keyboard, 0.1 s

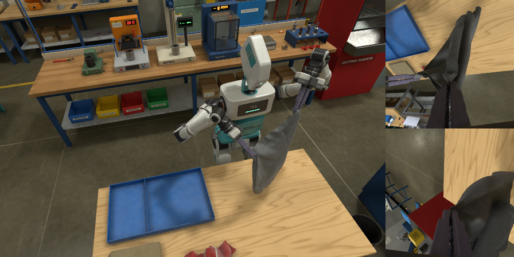R 251 919 737, 64 65 -40, -10 59 80, 3. L 472 761 877, -32 83 -46, 94 33 -5, 4. Base. Camera 1386, -3 70 71, 100 4 0

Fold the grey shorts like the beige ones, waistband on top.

R> a1 r6 s5 k2 q1 j2 x3 L> a2 f3 w6 i1 x1
